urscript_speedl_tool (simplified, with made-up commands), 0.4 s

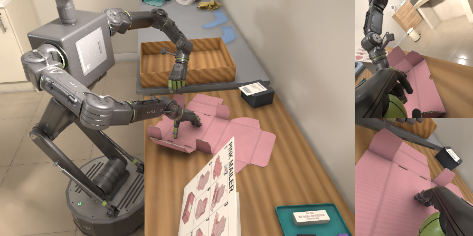R 8 844 973, 2 100 1, 70 -2 71, 96, tips 16 -11 122, 21 106 124, 4 108 125, -12 107 122, -28 103 103. L -34 769 1156, 0 98 -19, 33 18 93, 18, tips 17 -24 106, 17 -70 107, 6 -44 74, -10 -40 66, -21 -39 59. Base. Camera 1639, -2 62 78, 100 3 0

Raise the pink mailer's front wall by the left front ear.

right: speedl(in_tool([0.001, -0.001, 0.005, 0.00, 0.00, 0.02]), a=5)
right: rq_move(22)
right: set_thumb([0.000, 0.000, 0.000])
right: set_index([0.000, 0.000, 0.000])
right: set_middle([0.000, -0.005, 0.000])
right: set_ring([0.000, 0.000, 0.000])
right: set_little([0.000, 0.000, 0.000])
left: speedl(in_tool([0.001, 0.027, 0.088, 0.00, 0.00, 0.02]), a=5)
left: rq_move(229)
left: set_thumb([0.000, -0.010, 0.000])
left: set_index([0.001, 0.022, 0.000])
left: set_middle([0.000, 0.000, 0.000])
left: set_ring([0.000, 0.000, 0.000])
left: set_little([0.000, 0.000, 0.000])
set_base([0.000, 0.000, 0.000])
